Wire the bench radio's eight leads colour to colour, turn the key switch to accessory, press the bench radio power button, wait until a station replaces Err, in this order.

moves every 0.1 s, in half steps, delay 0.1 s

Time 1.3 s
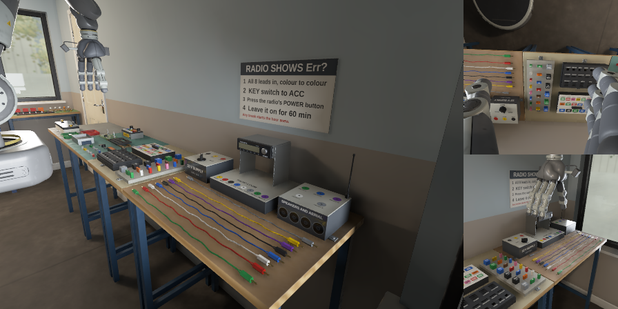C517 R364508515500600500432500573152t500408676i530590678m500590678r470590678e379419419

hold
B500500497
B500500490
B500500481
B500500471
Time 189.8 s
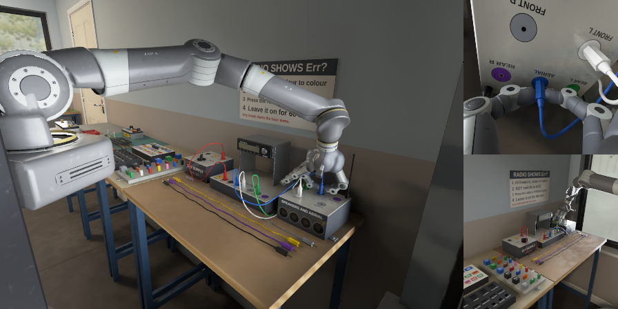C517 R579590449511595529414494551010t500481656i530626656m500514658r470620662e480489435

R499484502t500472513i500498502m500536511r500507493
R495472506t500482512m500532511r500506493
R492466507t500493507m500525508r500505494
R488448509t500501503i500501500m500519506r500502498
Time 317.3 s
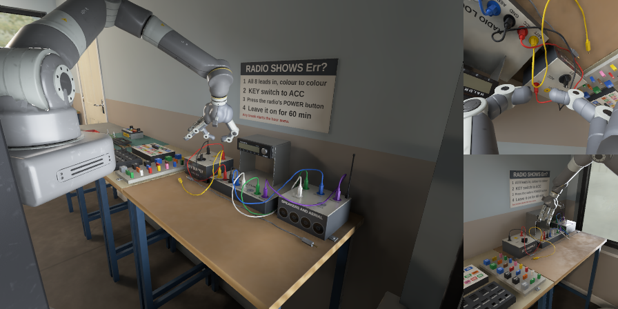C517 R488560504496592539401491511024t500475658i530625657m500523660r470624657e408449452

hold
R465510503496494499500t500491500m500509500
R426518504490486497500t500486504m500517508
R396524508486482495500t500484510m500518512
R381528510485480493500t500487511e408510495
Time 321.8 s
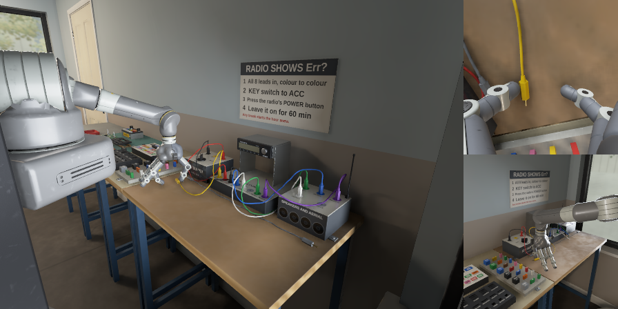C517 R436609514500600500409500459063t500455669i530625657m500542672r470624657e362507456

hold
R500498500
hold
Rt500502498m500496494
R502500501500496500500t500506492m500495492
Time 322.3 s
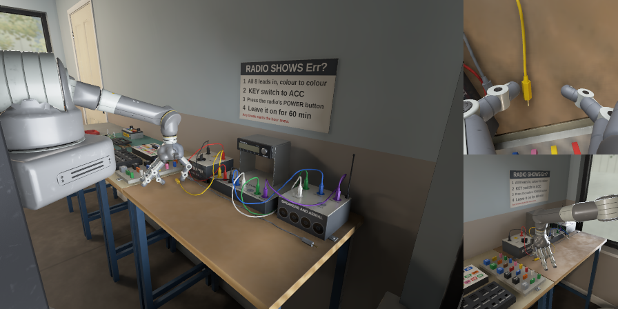C517 R436609514500600500409500459062t500456669i530625657m500541671r470624657e363507456

R503500502500494500500t500505492m500495492
R506500502500494500500m500496493
R506502502500494500500t500501497m500495496
R506504502500496500500t500501498m500495498
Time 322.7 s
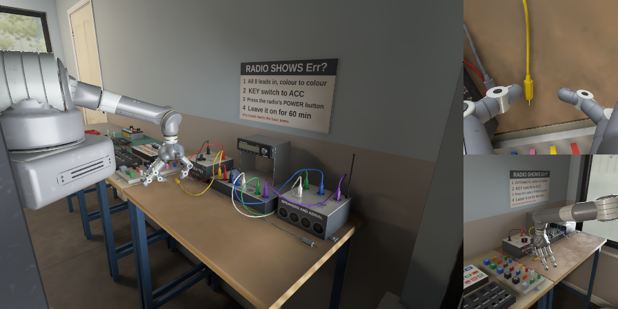C517 R437609514500600500411500454049t500462661i530625657m500534661r470624657e363508456

R506506502500496500500t500501497m500496499
R506508502t500502498m500494499
R506510502t500503499
R506510502t500504500m500495500
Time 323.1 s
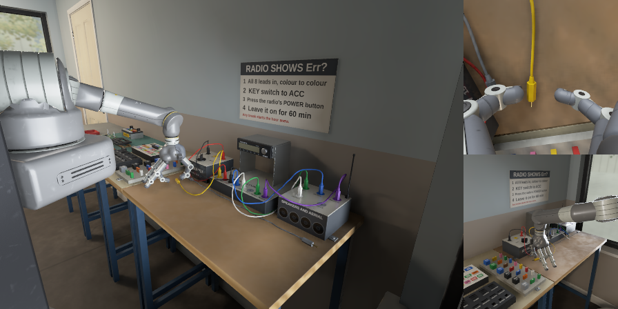C517 R438611515500600500412500453041t500464657i530625657m500529660r470624657e365509457

R505508504m500495500
R505506504m500495500
R506504502t500506500m500495500
R506504502m500495500
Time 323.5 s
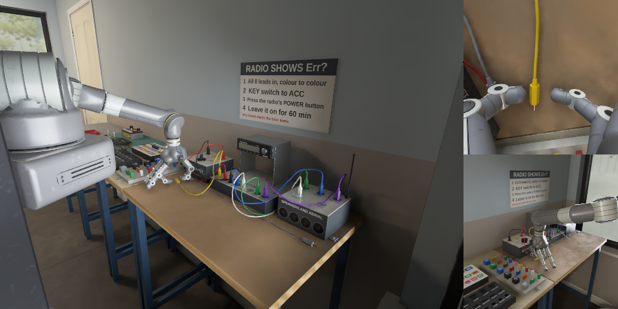C517 R439613515500600500412500453032t500468658i530625657m500523660r470624657e366510458

R504504501t500505500m500495500
R504504501t500504500m500495500
R505502504t500504500m500495500
R505502504t500504500m500495500
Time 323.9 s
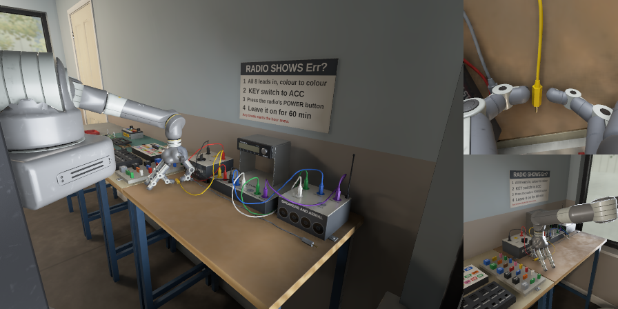C517 R440613516500600500412500453021t500473658i530625657m500517660r470624657e367510458

R504502501t500504500m500496500
R504502501t500504500m500496500
R503502502t500505500m500496500
Rt500505500m500496500
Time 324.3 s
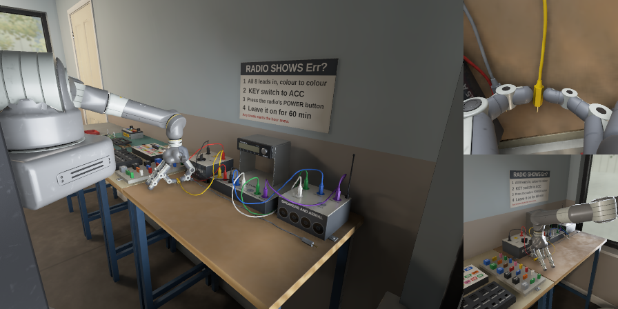C517 R441613516500600500412500453012t500478658i530625657m500513660r470624657e368510459

R500502500t500505500m500501500
Rt500501499i500499501m500498499
Rt500501498i500496503m500495497r500497503
R498502499t500501499i500494505r500494505
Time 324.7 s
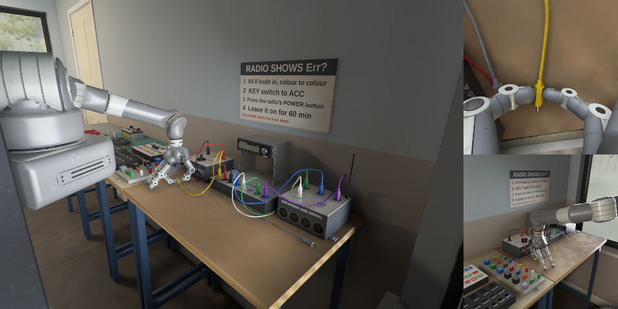C517 R441613516500600500412500453010t500479657i530624658m500513659r470624658e368510459

R497498498t500502499i500493506m500494498r500493506
R494494495i500492506r500494505
R487492490500498500500t500503499i500492506m500496499r500494505
R479490481500492500500t500504499
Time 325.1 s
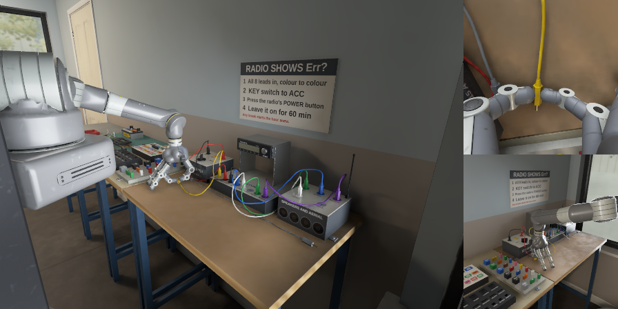C517 R440612515500600500412500452007t500480657i530615664m500509659r470617664e367509458

R467488467500488500500i500494504m500497499e459496478
R456488456500484500500t500504499i500494504m500496499r500499500
R449488445500480500500t500504499i500494504m500494498r500499501
R443490436500478500500t500505498i500493504m500493497r500497502
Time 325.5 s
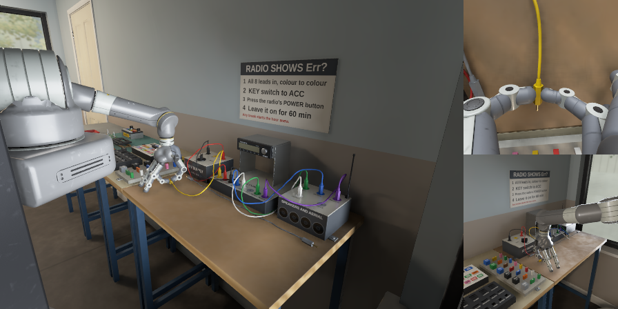C517 R430610506500600500419500442005t500481658i530609669m500510660r470614666e355507451

R443496426498478499500t500505498i500493504m500492496r500493505e427496447
R444500419498476499500t500506498i500493504r500494504e431502442
R444500415499476502500i500493504m500491495r500494504e433496439
R447500414499476502500i500494503r500496503e440496437
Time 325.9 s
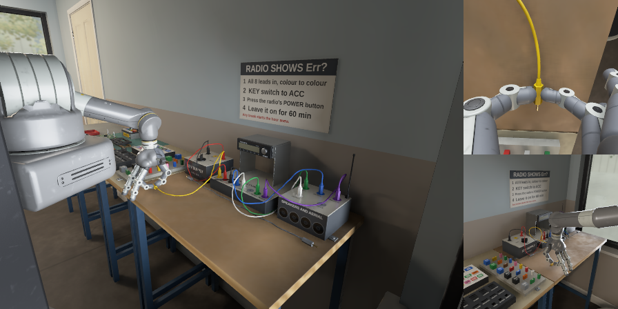C517 R418609489500600501430501428005t500482658i530601674m500510660r470608670e339506438

R448504420497478500500r500496502e443504433
R451502435497480500500i500497501r500498501e455496443
R462508468497488500500i500497501r500500499
R472506504499494502500r500498501
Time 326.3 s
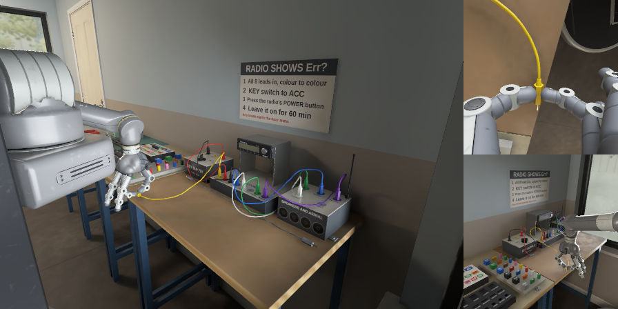C517 R408610475500600500441500419005t500482658i530596676m500510661r470604672e330506427

R479508524r500496502
R482510527r500494503
R488512519
R494514511
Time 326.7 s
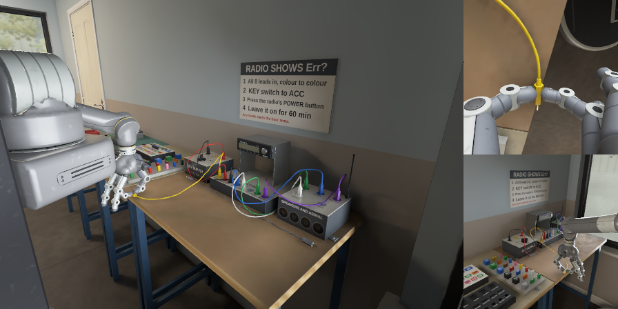C517 R403611479500600500442500418005t500482658i530594676m500510661r470600674e329506426

Rr500496501
R499506502
hold
hold
Rt500502499m500495498
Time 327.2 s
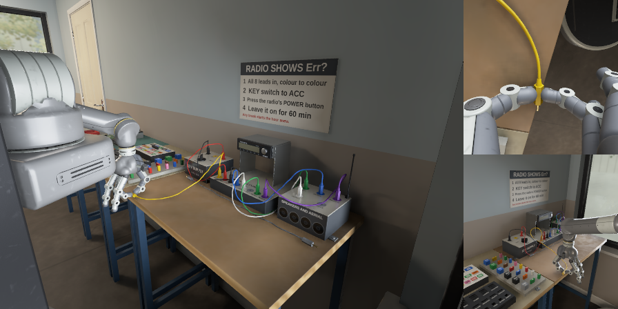C517 R403612480500600500442500418005t500482658i530594676m500510660r470595676e329506426

R497506500t500501500m500499500
R497506500501500498500t500498500m500501500
R497508498505500496500t500497500m500503500
R497510498513500490500t500496500m500504500e471528453
R498510496522500484500t500496501m500504501
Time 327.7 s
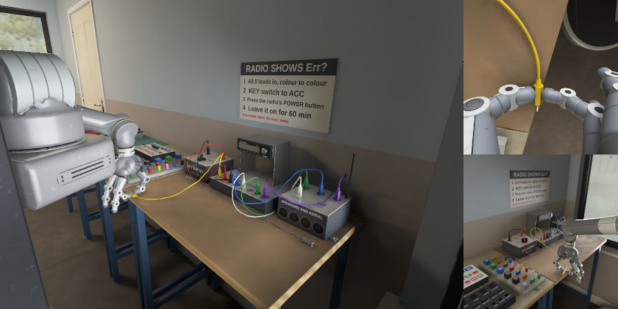C517 R403613480504600505442506419010t500479657i530594676m500513659r470595676e326509421

R499510494531500479500t500496501m500504501
R502512494534500476500m500502500
R505510494531500476500t500497501
R505508496527500481500e482558408
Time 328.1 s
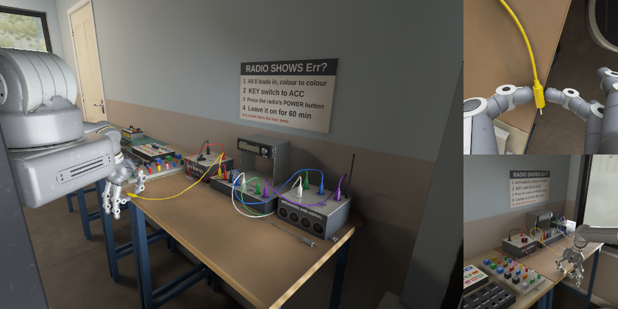C517 R403615480520594528446534423016t500477657i530594676m500516660r470595675e318519400

R506506499516500489500e491540446
Rt500498502
hold
hold
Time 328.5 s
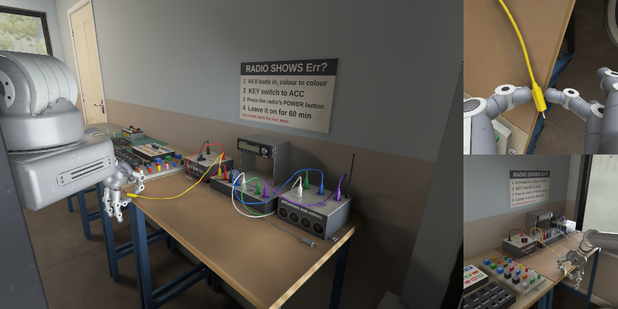C517 R404615480525591534448542426016t500476657i530594676m500516660r470595675e317524393

Rt500498502
Rt500504502i500530481m500496500r500529481
Rt500506501
Rm500495500
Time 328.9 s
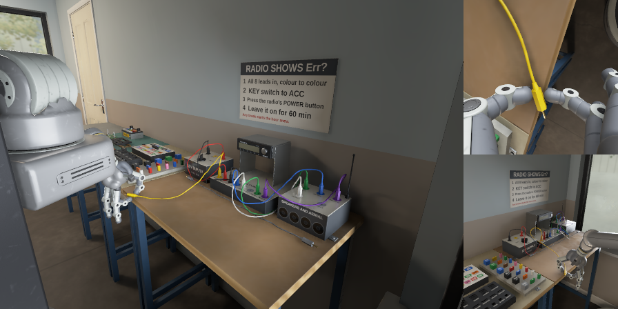C517 R404615480525591535448543426014t500477658i530617664m500514660r470616663e317524393

Rt500505500m500499500
Rt500505500r500503498
Rt500506499m500500499
Rt500501499m500498499
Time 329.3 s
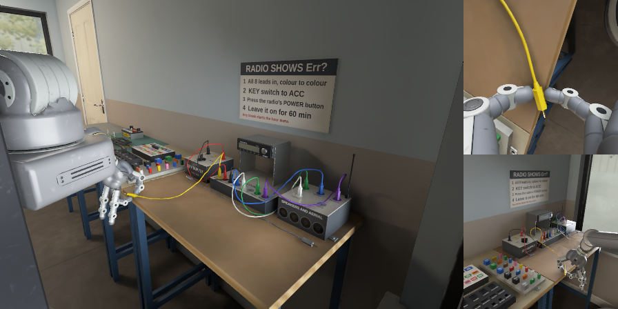C517 R404614480525590535448543426013t500478658i530624658m500515661r470625656e316524393

Rt500503498i500499501m500494497r500498502
Rt500505497i500495504m500491495r500493506
Rt500507497i500493506m500489494r500493506
R501504498i500493506r500492506
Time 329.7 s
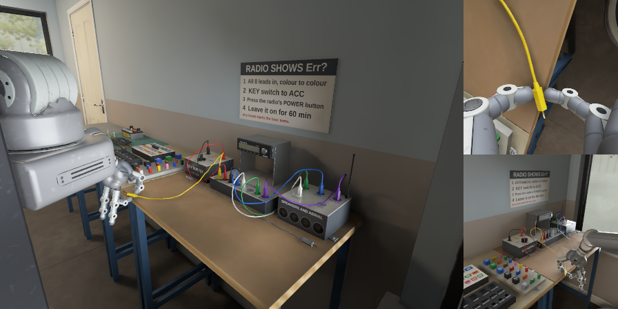C517 R404615480525591535448542426012t500479657i530620661m500514660r470620661e316524393

R501496498500502500500i500492506m500490495r500492506
R501486496499506502500i500492506r500492506
R504478488492520507500i500492506r500492505
R506478479484536511500i500492505m500491496r500492505e504430551
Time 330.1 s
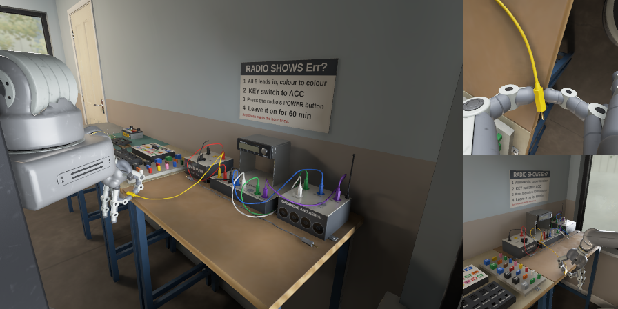C517 R404613479525591533444541428009t500481657i530612667m500513659r470612667e316522393

R509484474479552514500i500494504r500492505e515420572
R513486470475562516500t500505498i500498501r500492505e528416589
R514488468471566518500i500497502m500490495r500492505
R516488467471568518500e550432599
